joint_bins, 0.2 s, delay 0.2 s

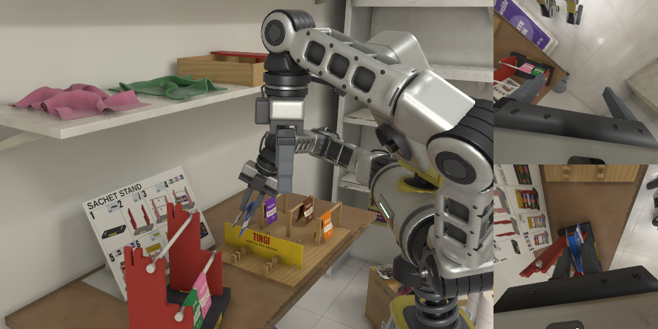R joints 92 65 -74 129 80 -96 -13, 406 -252 275, 37 -6 -93, -89 26 -37, 19. L joints -14 146 51 84 -35 111 -141, 339 219 543, 0 0 -100, 0 100 0, 110. Torso joints 455. Base. Camera 374 902 774, 3 -95 -31, -100 -4 1

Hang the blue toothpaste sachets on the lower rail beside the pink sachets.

120 102 117 113 105 133 133 38 128 128 128 128 128 128 128 255 128 128 128 128
